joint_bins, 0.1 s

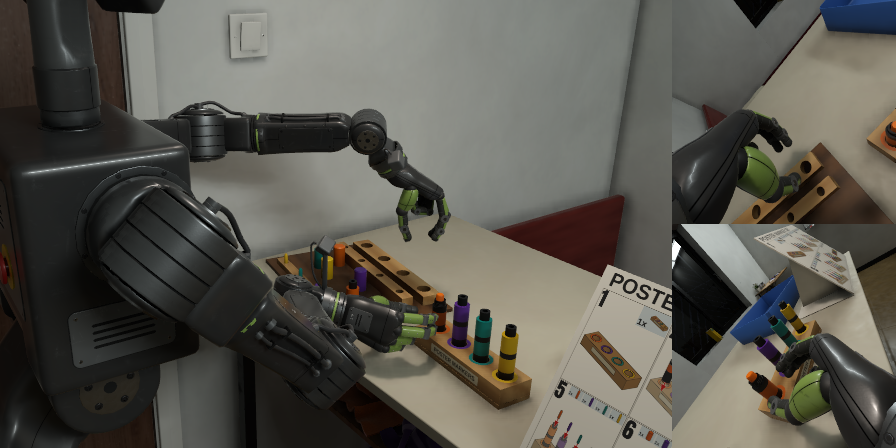R joints 43 -11 -79 60 146 105 2, 559 20 832, 96 0 -28, -1 -100 0, 33, tips 15 23 124, 24 70 125, 7 71 125, -10 40 66, -21 39 59. L joints 80 30 -78 68 67 -58 21, 663 151 915, 0 -1 -100, -94 33 0, 36, tips 16 -21 124, 24 -72 125, 6 -73 125, -10 -40 66, -21 -39 59. Torso joints 391. Base. Camera -164 -784 1405, 53 77 -36, 83 -56 2

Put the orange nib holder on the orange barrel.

130 126 129 121 129 123 129 88 128 128 128 128 128 128 128 128 128 128 128 128 128 128 128 127 142 122 146 124 131 140 96 128 128 128 128 128 128 128 128 128 128 128 128 128 128 128 128 128 128 128
